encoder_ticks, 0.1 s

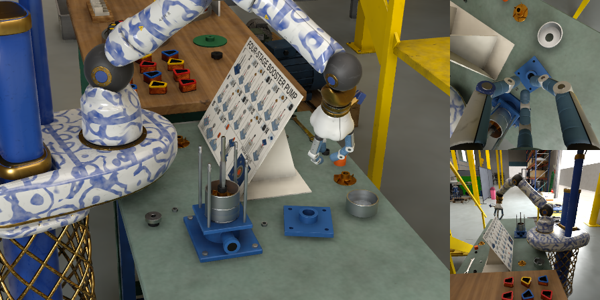R joints 40 42 -22 82 36 74 30, 414 -355 189, 18 34 -92, -21 -90 -37, 20, tips 0 -18 147, 16 9 147, -15 9 147. Torso joints 570. Base. Camera -505 -1480 958, 45 76 -47, 87 -50 2
2509,2528,1793,2983,2452,2895,2391,20,0,-18,147,16,9,147,-15,9,147,570,0,0,2048

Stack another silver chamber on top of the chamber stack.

2515,2626,1808,2872,2497,2911,2476,20,0,-18,147,16,9,147,-16,9,147,570,0,0,2048
